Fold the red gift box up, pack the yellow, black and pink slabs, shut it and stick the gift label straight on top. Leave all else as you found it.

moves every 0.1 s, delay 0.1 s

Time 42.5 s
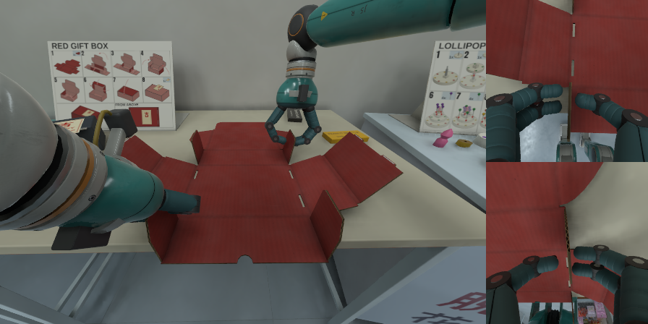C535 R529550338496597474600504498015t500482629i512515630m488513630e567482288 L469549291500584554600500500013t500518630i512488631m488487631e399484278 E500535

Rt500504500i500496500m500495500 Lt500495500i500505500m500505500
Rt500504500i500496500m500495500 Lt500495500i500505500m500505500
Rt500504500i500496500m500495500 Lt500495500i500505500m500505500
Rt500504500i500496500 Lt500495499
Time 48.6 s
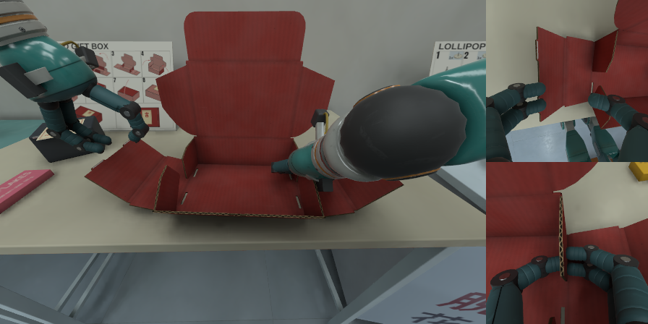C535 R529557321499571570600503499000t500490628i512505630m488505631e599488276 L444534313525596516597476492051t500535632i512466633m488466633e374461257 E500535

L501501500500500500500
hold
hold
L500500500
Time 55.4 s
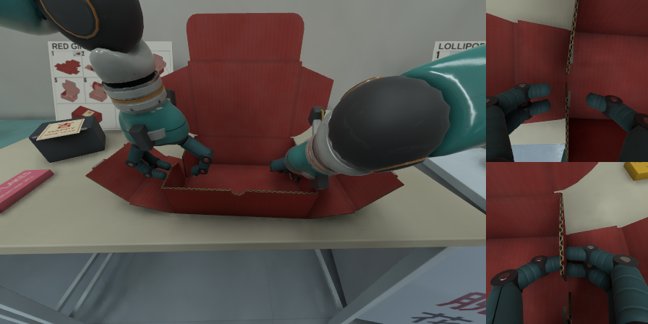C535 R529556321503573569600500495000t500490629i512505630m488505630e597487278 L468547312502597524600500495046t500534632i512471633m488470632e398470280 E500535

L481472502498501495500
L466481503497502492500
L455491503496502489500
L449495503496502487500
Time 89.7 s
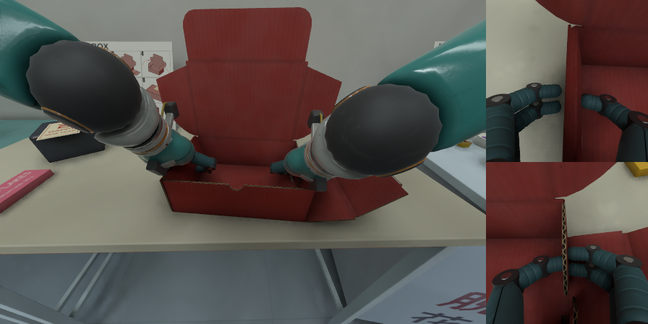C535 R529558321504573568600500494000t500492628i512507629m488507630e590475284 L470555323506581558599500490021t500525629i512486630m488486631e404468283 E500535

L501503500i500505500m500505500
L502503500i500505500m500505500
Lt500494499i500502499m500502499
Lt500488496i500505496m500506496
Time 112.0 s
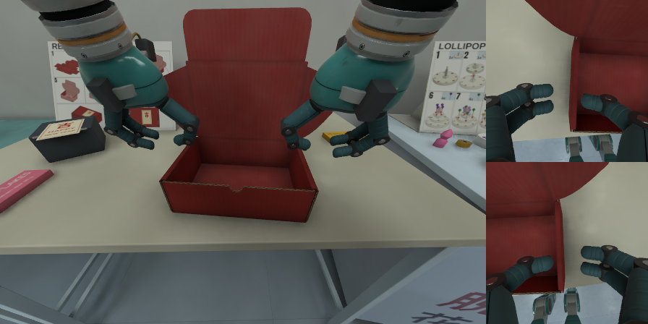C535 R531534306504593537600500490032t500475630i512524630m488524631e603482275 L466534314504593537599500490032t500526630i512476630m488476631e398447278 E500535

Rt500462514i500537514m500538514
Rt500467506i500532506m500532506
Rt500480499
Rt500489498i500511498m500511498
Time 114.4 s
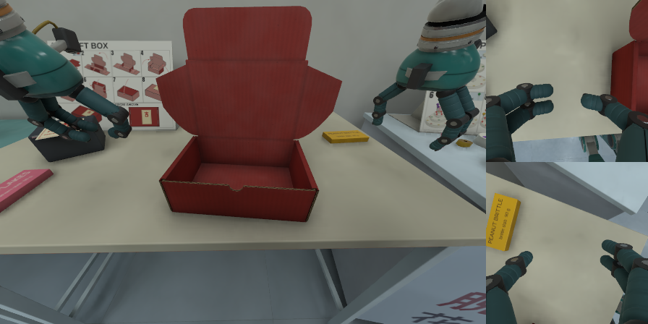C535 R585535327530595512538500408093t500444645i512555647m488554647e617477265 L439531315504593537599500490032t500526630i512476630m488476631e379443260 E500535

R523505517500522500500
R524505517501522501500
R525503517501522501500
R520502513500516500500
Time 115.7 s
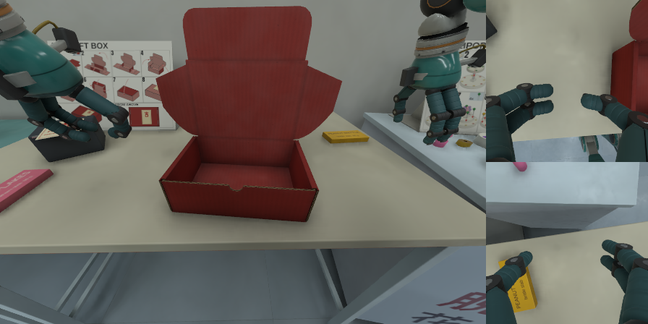C535 R600537338530595497491500400094t500444645i512555647m488555647e610479270 L439531315504593537599500490032t500526630i512476630m488476631e379443260 E500535

hold
R500500500 B502498503
B507493513
B514484528
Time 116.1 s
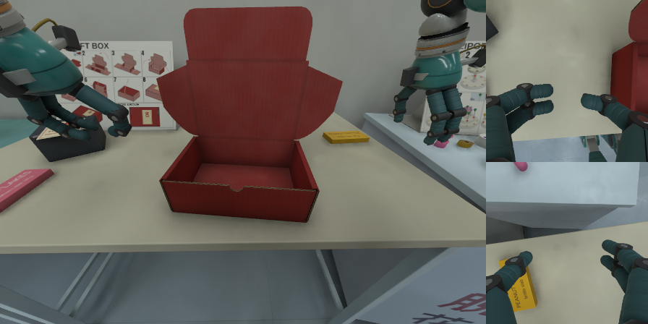C535 R600537338530595497491500400094t500444645i512555647m488555647e610479270 L439531315504593537599500490032t500526630i512476630m488476631e379443260 E500535

R501502502500501500500 B520477540
R502502502 B523473546
B523473546
B520477539
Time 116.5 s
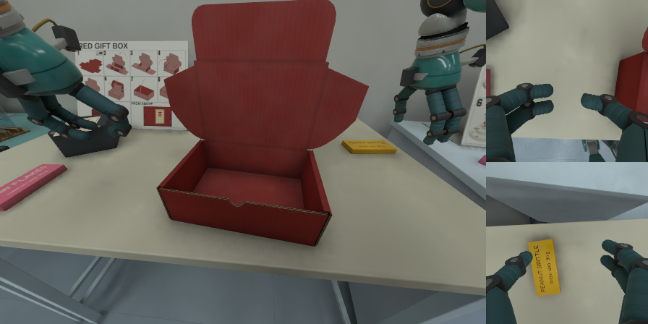C535 R600537337530595497490500400094t500444645i512555647m488555647e610479267 L439531315504593537599500490032t500526630i512476630m488476631e378443261 E500535

B514485527
hold
hold
hold
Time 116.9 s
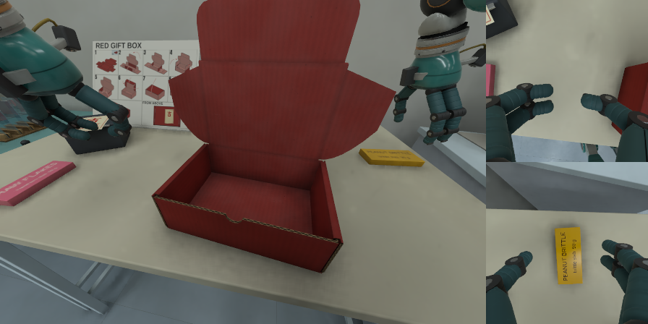C535 R599538337530595496490499400094t500444645i512555647m488555647e610479270 L439531315504593537599500490032t500526630i512476630m488476631e379443260 E500535

hold
hold
hold
hold
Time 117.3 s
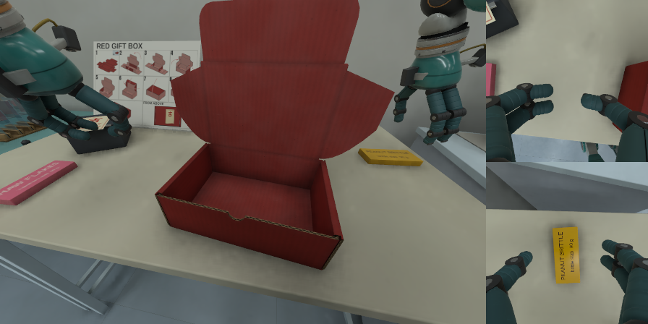C535 R600537337530595497490500400094t500444645i512555647m488555647e610479270 L439531315504593537599500490032t500526630i512476630m488476631e379443260 E500535

hold
hold
hold
R494519504t500505501i500496500m500496500
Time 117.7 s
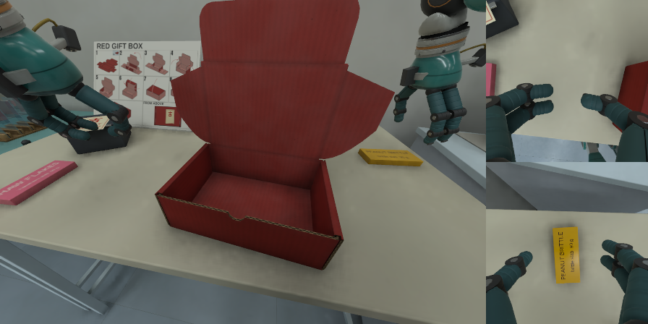C535 R600537337530595497490500400094t500444645i512555647m488555647e610479270 L439531315504593537599500490032t500526630i512476630m488476631e379443260 E500535

R489537506t500506501i500490500m500490500
R490543505t500505500
R496535503i500495500m500495500
R499528500i500497500m500497500
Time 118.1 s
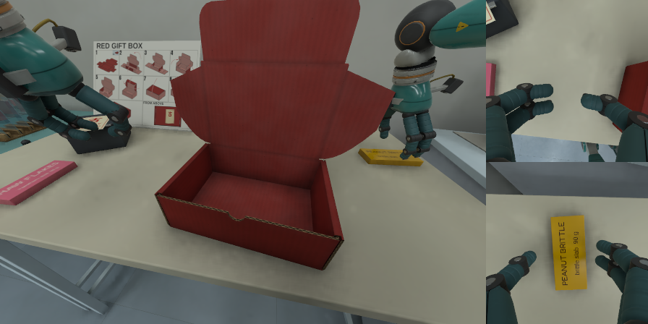C535 R596551339530595496490499400080t500449646i512546647m488546647e606485272 L439531315504593537599500490032t500526630i512476630m488476631e379443260 E500535

R500520500t500501500
R500511500t500503500m500499500
R500507500t500501500
Rt500504500i500497500m500495501
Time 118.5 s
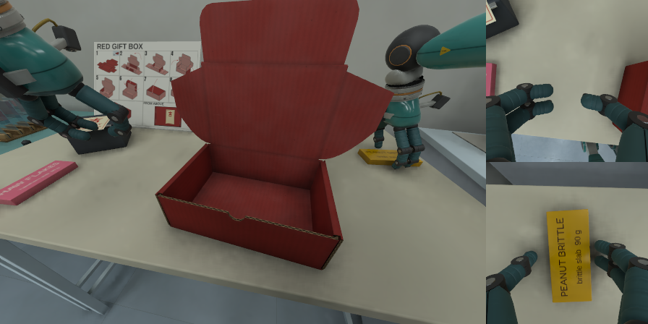C535 R596557340530595496490499400077t500451645i512545647m488546646e604488273 L439531315504593537599500490032t500526630i512476630m488476631e379443260 E500535

Rt500506500i500495500m500494501
Rt500507500i500494500m500492501
R500502500502500499500t500512499i500490499m500487500
R500499501t500516498i500486498m500482499
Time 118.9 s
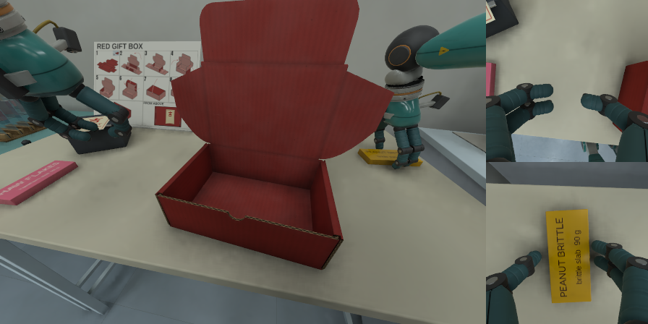C535 R596557339530595495490498400068t500457645i512540647m488545646e604488273 L439531315504593537599500490032t500526630i512476630m488476631e379443261 E500535

R500499501t500516498i500487498m500481499
Rt500515497i500486498m500483498
Rt500515497i500485498m500487499
Rt500516497
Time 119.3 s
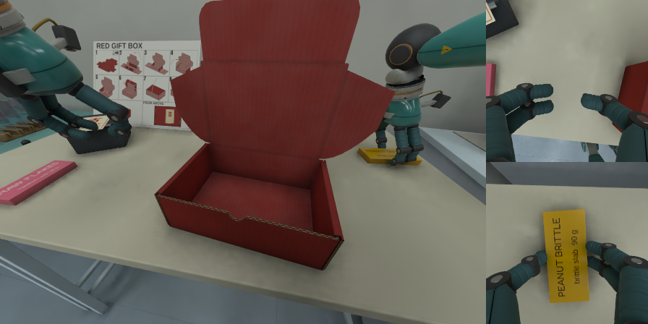C535 R596557339531595497490500400050t500465645i512532646m488533646e604488272 L439531315504593537599500490032t500526630i512476630m488476631e379443260 E500535

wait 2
R500500500
R500499500
R500497500
R500493500
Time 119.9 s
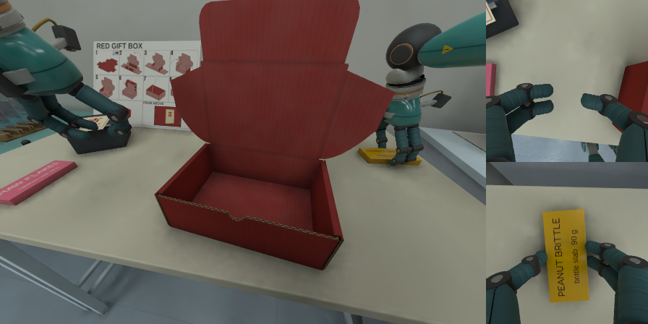C535 R596556339531595497490500400049t500465645i512532647m488533646e604488272 L439531315504593537599500490032t500526630i512476630m488476631e379443260 E500535

R500487500
R499482496
R497484476
R493488455
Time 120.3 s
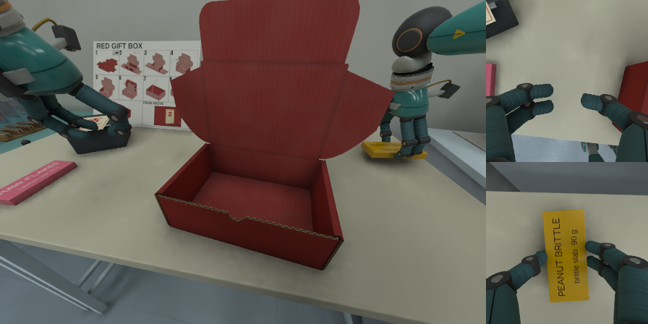C535 R596550338531595497490500400049t500465645i512532647m488532646e606486272 L439531315504593537599500490032t500526630i512476630m488476631e379443260 E500535

R489491444499499500500
R484489443499497501500
R478488445499496501500
R473486449499496500500
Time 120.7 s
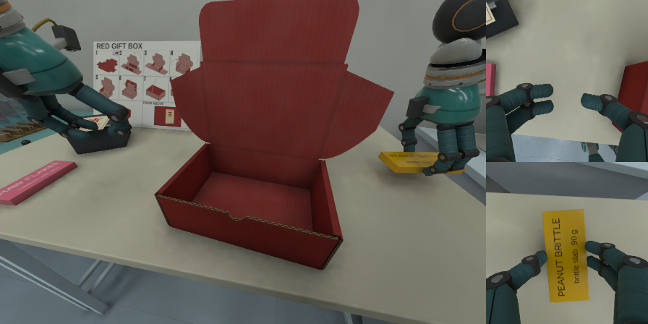C535 R590546315531595499494501400049t500465645i512532647m488532646e619483260 L439531315504593537599500490032t500526630i512476630m488476631e379443260 E500535

R467485453499494500500e506490495
R463484456499492500500e500487503
R458484461499490500500e493481514
R453484466499488501500e484479523
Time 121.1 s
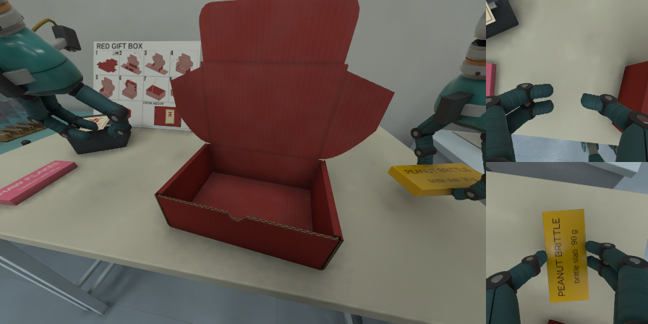C535 R576539295532595502504501400049t500465645i512532647m488532646e623479257 L439531315504593537599500490032t500526630i512476630m488476631e379443260 E500535

R449485471498485501500e475480531
R447485477499483500500e466480536
R446487484499481500500e457481539
R445488490499479500500e452481537
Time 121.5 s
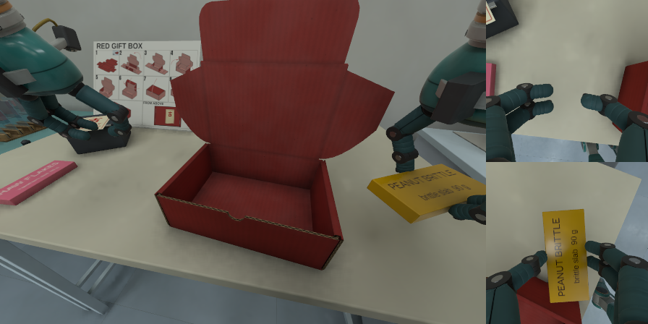C535 R554532284530595509527501404049t500465645i512532647m488532646e613470269 L439531315504593537599500490032t500526630i512476630m488476631e379443260 E500535

R447492496499478500500e451480532
R450494502500477500500e453484524
R455497506499477500500e460493518
R458498510499477501500
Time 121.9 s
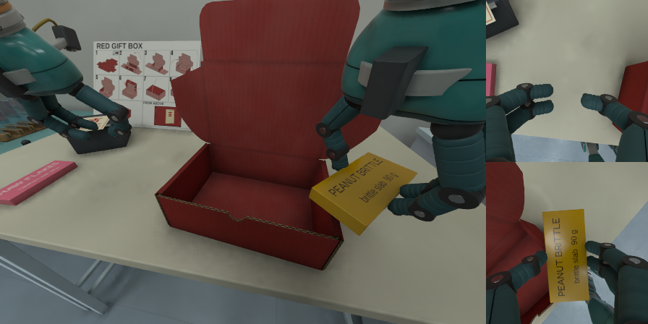C535 R532529284526595518557500418049t500465645i512532647m488532646e592463283 L439531315504593537599500490032t500526630i512476630m488476631e379443260 E500535

R461501514500477501500
R463501517501477501500
R466503518500477500500
R468505520500477500500
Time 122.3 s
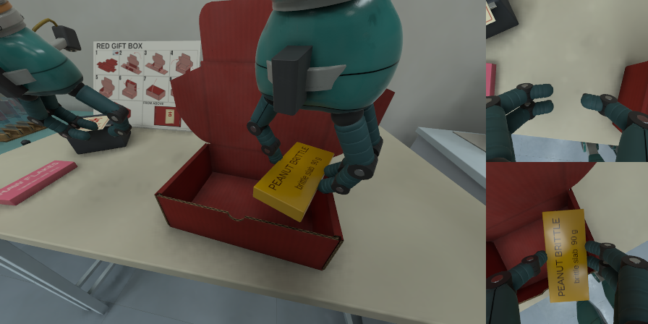C535 R515530290518595525581500442049t500465645i512532647m488532646e579463288 L439531315504593537599500490032t500526630i512476630m488476631e379443260 E500535

R471506523500477500500
R474506523501479501500
R484504514501486501500
R494502505
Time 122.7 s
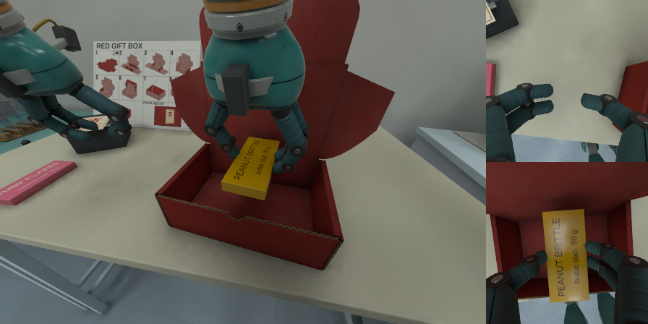C535 R503532300510595529595500470049t500465645i512532647m488532646e572464290 L439531315504593537599500490032t500526630i512476630m488476631e379443260 E500535

hold
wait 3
R501499499
hold
R500499499
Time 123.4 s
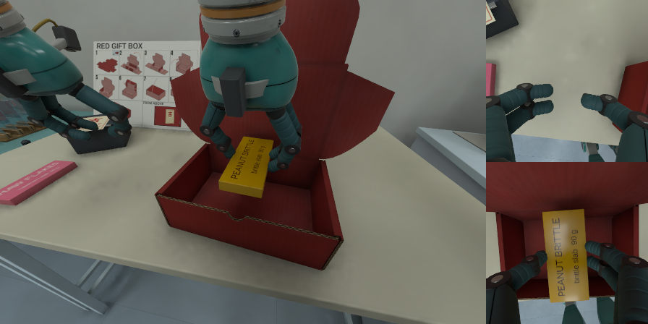C535 R503533300509595530596500472049t500465645i512532647m488532646e571464290 L439531315504593537599500490032t500526630i512476630m488476631e379443260 E500535

hold
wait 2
R500516499
R500532498
R500537498
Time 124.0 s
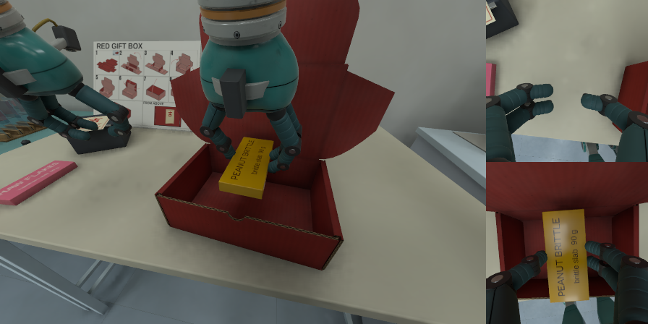C535 R503535300509595530596500472049t500465645i512532647m488532646e571465290 L439531315504593537599500490032t500526630i512476630m488476631e379443260 E500535

R500532500
R500529500
R500527500
R500521500e497510499
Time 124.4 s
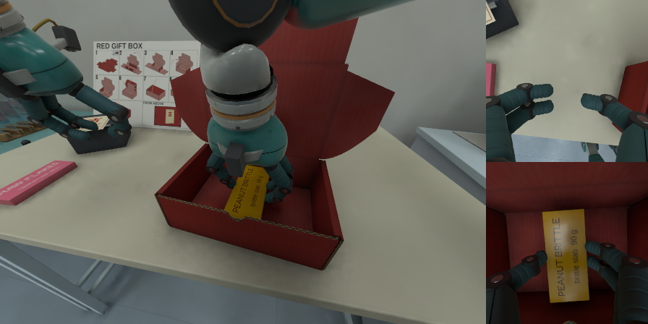C535 R503549299509595530596500472049t500465645i512532647m488532646e570475289 L439531315504593537599500490032t500526630i512476630m488476631e379443260 E500535

R500515499
R500506500
R500502500
hold
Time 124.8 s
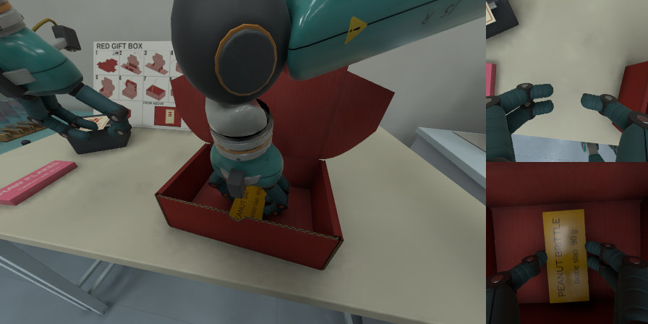C535 R503556299509595530596500472049t500465645i512532647m488532646e569478289 L439531315504593537599500490032t500526630i512476630m488476631e379443260 E500535

hold
Rt500508499i500493499m500494499
R500500500t500501500i500499500m500499500
Rt500499500i500502500m500502500
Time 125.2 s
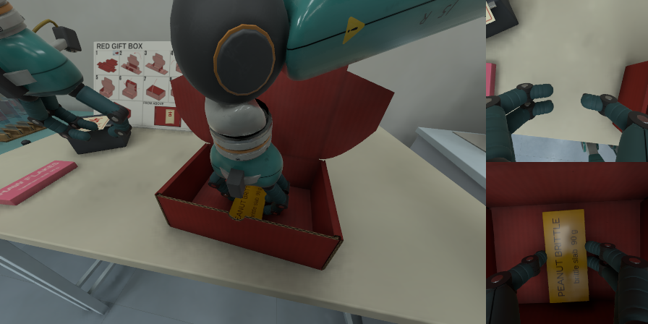C535 R503556299509595530596500472050t500465645i512532647m488533646e569478289 L439531315504593537599500490032t500526630i512476630m488476631e379443260 E500535

R500499500t500498500i500503500m500503500
Rt500497500i500504500m500504500
R500497500t500492500i500509500m500508500
R500490500t500484500i500516500m500516500
R500481500t500484500i500518500m500518500
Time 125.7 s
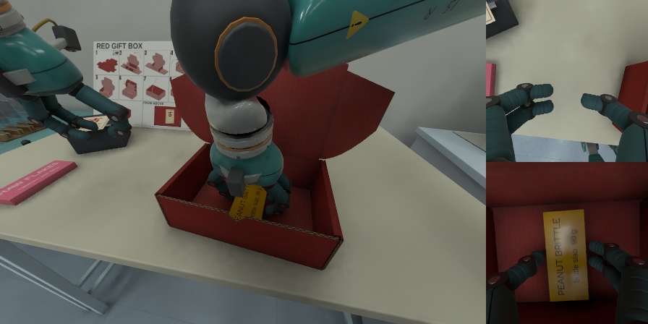C535 R503555299509595530596500472064t500458645i512539647m488539646e569477289 L439531315504593537599500490032t500526630i512476630m488476631e379443260 E500535

R500469500m500513500
R500459500
R500454500t500498500
R502453499
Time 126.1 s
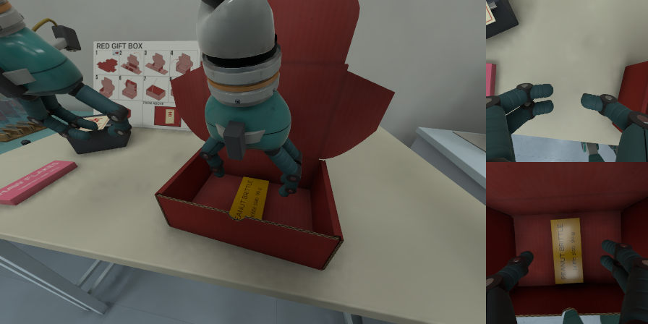C535 R503540299508595530596500472092t500445645i512554647m488554647e570470290 L439531315504593537599500490032t500526630i512476630m488476631e379443260 E500535

R513452498
R526451495
R537455491
R544462487e544472482
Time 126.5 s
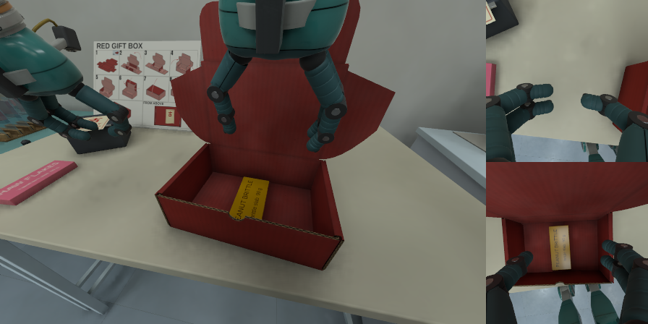C535 R508522298508595530596500472093t500444646i512555647m488555646e577457288 L439531315504593537599500490032t500526630i512476630m488476631e379443260 E500535

R550473485e550478476
R554483486499501500500e554486470
R558493490499502500500e557493463
R560501493499502499500
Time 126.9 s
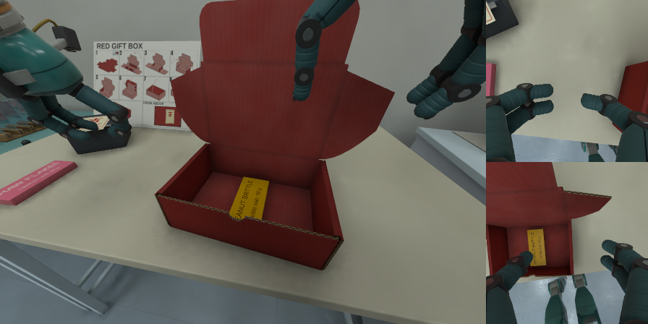C535 R532509292508595530596501471093t500444646i512555647m488555646e599448278 L439531315504593537599500490032t500526630i512476630m488476631e379443260 E500535

R560506498500503499500
R559511502500504500500
R558514507500506500500
R558515510500507499500
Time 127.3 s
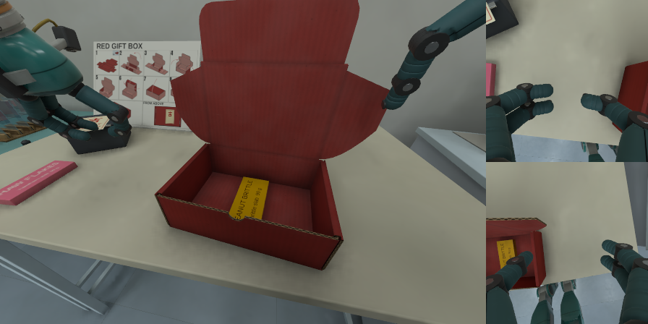C535 R555511291510595530595501468093t500444646i512555647m488555646e622448257 L439531315504593537599500490032t500526630i512476630m488476631e379443260 E500535

R557517513500508499500
R556518516500510500500
R555518518500512500500
R554518520500513500500
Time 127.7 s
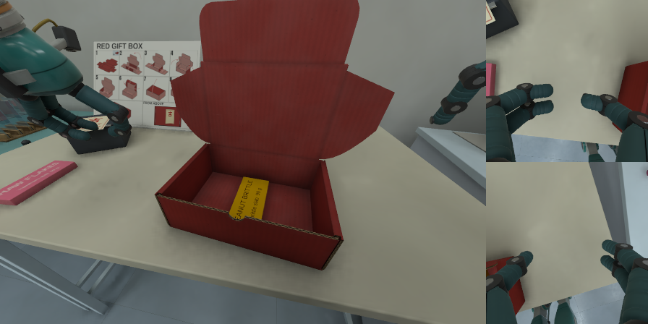C535 R582520297514595527589500454093t500444646i512555647m488555646e632448238 L439531315504593537599500490032t500526630i512476630m488476631e379443260 E500535

R553518522500515500500e503500491
R553519523501517499500
R551518525501518499500
R547517524500518500500
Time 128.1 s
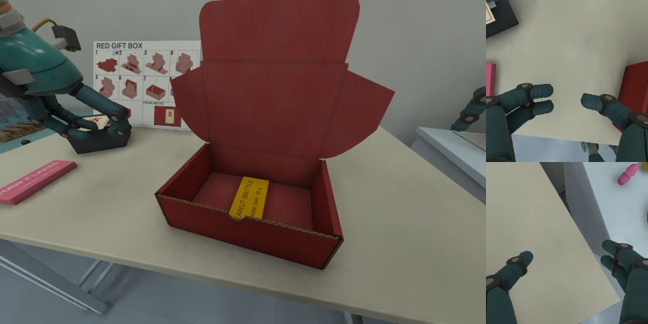C535 R605527306520595523576500435093t500444646i512555647m488555646e634449233 L439531315504593537599500490032t500526630i512476630m488476631e379443260 E500535

R530511515500511500500
R511504505501504499500
hold
hold
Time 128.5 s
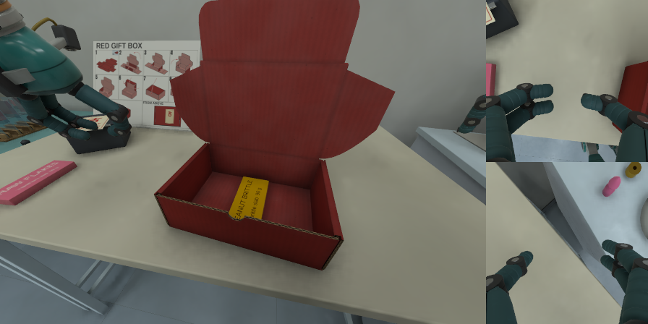C535 R616531311523595521566500425093t500444646i512555647m488555646e634451235 L439530315504593537599500490032t500526630i512476630m488476631e379443260 E500535

hold
hold
B500500503
B500500513
B500500528
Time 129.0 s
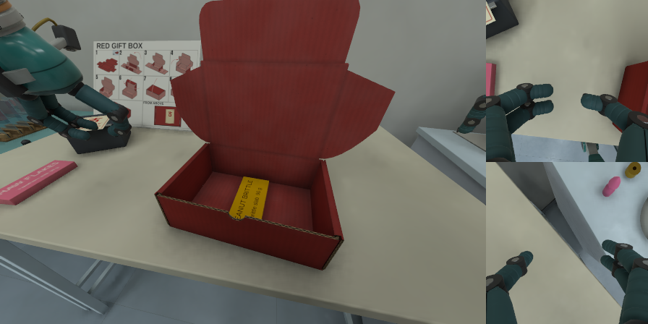C535 R616531311523595521566500425093t500444646i512555647m488555646e634451235 L439531315504593537599500490032t500526630i512476630m488476631e379443260 E500535

B500500543
B501500555
B501500564
B501500570
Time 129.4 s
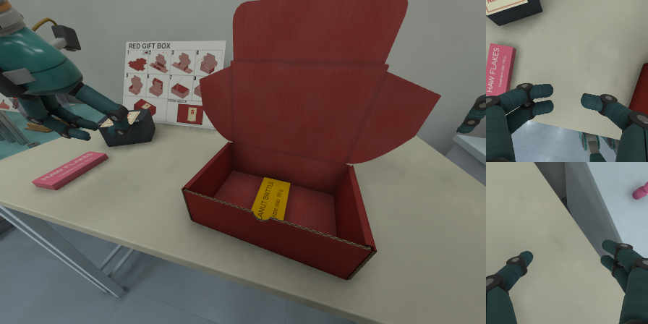C535 R616531311523595521566500425093t500444646i512555647m488555646e634451236 L439530315504593537599500490032t500526630i512476630m488476631e379443260 E500535

B500501573
B500501573
B501500570
B501500563
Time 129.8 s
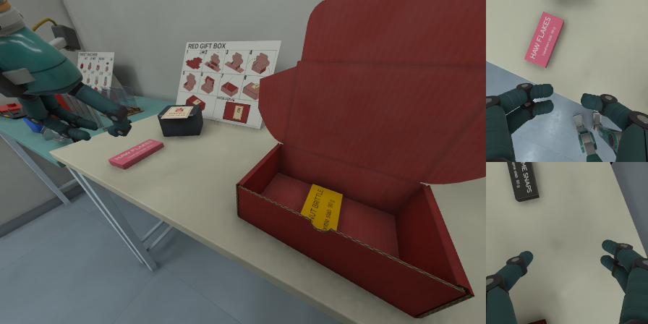C535 R616531311523595521566500425093t500444646i512555647m488555646e632451239 L439530315504593537599500490032t500526630i512476630m488476631e377443257 E500535

B501500554
B500500542
B500500528
B500500513
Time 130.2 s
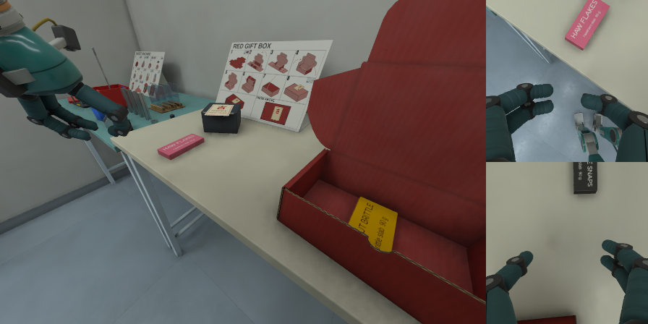C535 R616531311524595521566500425093t500444646i512555647m488555646e634451235 L439531315504593537599500490032t500526630i512476630m488476631e379443260 E500535

hold
hold
hold
hold
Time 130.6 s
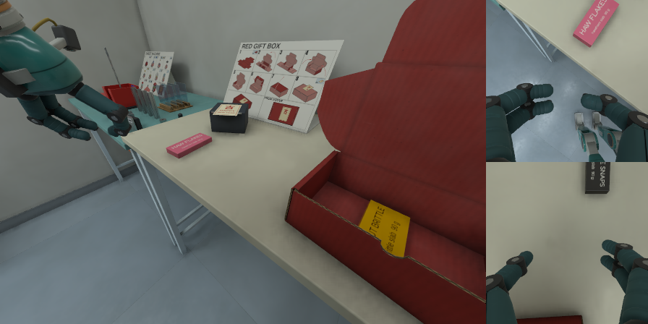C535 R616531311523595521566500425093t500444646i512555647m488555646e634451236 L439531315504593537599500490032t500526630i512476630m488476631e379443260 E500535

R524503507
R549506515
R560507518
R558506518
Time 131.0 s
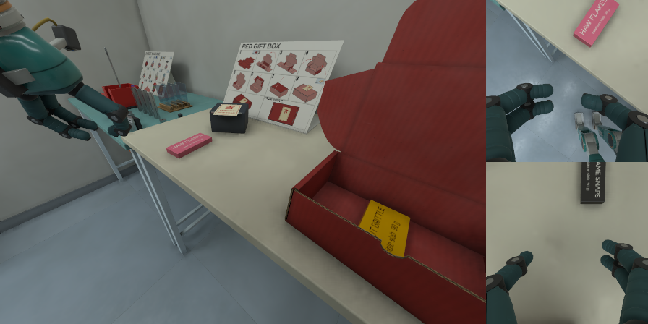C535 R626532314523595521566500425093t500444646i512555647m488555646e634452235 L439531315504593537599500490032t500526630i512476630m488476631e379443260 E500535

R557506518
R558506518
R558506518
R554505516
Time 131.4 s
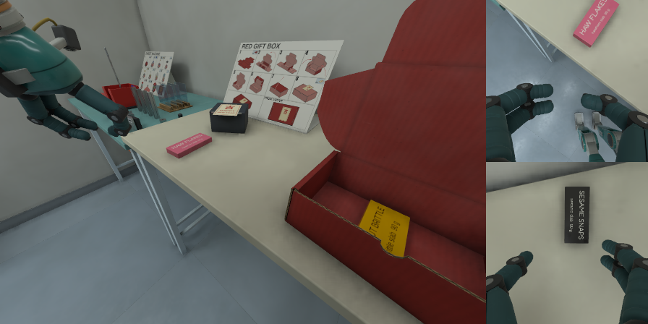C535 R651535322523595520566500425093t500444646i512555647m488555646e633457239 L439531315504593537599500490032t500526630i512476630m488476631e379443260 E500535

R534503510
R512501504500500499500
hold
hold
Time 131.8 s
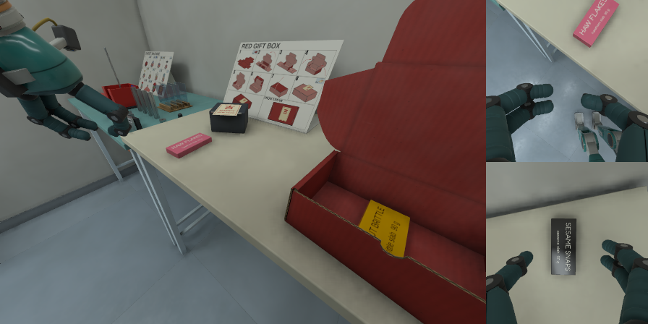C535 R666537326522595520566500425093t500444646i512555647m488555646e631462245 L439531315504593537599500490032t500526630i512476630m488476631e379443260 E500535

R498519504500504500500t500506500i500496500m500495500
R496538508500507500500i500490500
R495544507m500495500e491521517
R499535503500502499500i500495500m500495500
